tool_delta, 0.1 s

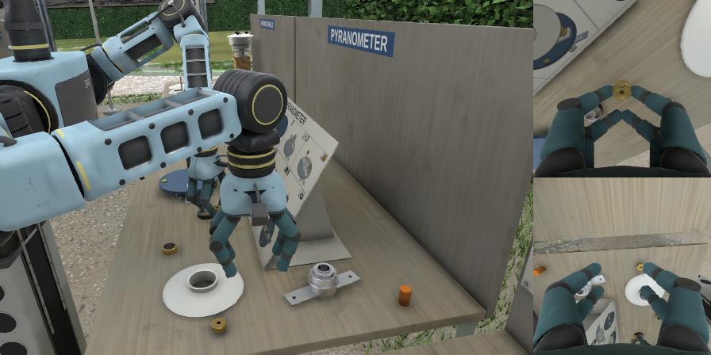R -26 318 443, -1 100 0, -99 -1 -14, 54, tips 19 -35 131, 19 35 131, -19 35 131, -19 -35 131. L -146 422 796, 0 100 0, -45 0 -89, 19, tips 19 17 130, 19 -18 131, -19 -7 127, -19 7 127. Base. Camera 498, -1 41 91, 100 3 0

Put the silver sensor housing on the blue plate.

R454451514501501488501t500500500i500500500m500499500r500501500 L483443475500500514485t500491497i500515494m500503499r500497498 B500500500
